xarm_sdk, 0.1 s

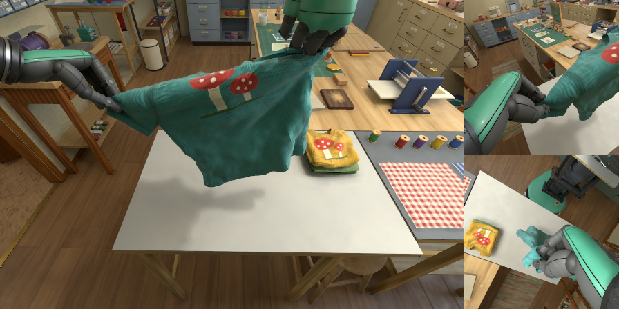R 439 -128 1338, 70 -12 -70, -69 12 -71, 0, tips 15 40 125, 21 53 126, 4 49 127, -13 47 122, -28 48 109. L 430 216 1227, -1 -50 -86, -98 19 -10, 0, tips 16 -40 125, 22 -52 126, 4 -46 124, -13 -47 122, -28 -49 109. Base. Head 0 46. Camera 86 0 1453, 69 0 -73, 0 -100 0
right.set_servo_cartesian([439.3, -128.2, 1338.2, -134.7, 0.0, -99.7])
right.set_gripper_position(0)
right.move_thumb(15.2, 40.0, 124.6)
right.move_index(21.3, 52.7, 126.0)
right.move_middle(4.5, 49.3, 126.7)
right.move_ring(-12.8, 46.9, 121.9)
right.move_little(-28.0, 48.5, 109.3)
left.set_servo_cartesian([430.5, 215.6, 1227.3, -173.3, -29.5, -104.1])
left.set_gripper_position(0)
left.move_thumb(15.8, -40.2, 124.5)
left.move_index(21.5, -52.0, 126.2)
left.move_middle(3.7, -46.1, 124.2)
left.move_ring(-12.6, -46.8, 121.6)
left.move_little(-27.6, -49.0, 109.3)
base.move(0.0, 0.0, 0.0)
head.move(-0.1, 45.9)

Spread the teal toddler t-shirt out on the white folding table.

right.set_servo_cartesian([440.4, -137.2, 1331.9, -134.7, -0.1, -99.7])
right.move_thumb(21.3, 83.1, 98.5)
right.move_index(18.8, 27.9, 113.1)
right.move_middle(5.1, 34.2, 117.8)
right.move_ring(-12.8, 47.2, 121.9)
right.move_little(-27.9, 49.2, 109.3)
left.set_servo_cartesian([433.4, 221.9, 1248.3, -172.9, -24.3, -101.3])
left.move_thumb(21.3, -82.8, 98.6)
left.move_index(17.7, -25.3, 112.8)
left.move_middle(5.2, -36.0, 118.0)
left.move_ring(-12.6, -47.5, 121.6)
left.move_little(-27.5, -49.7, 109.3)
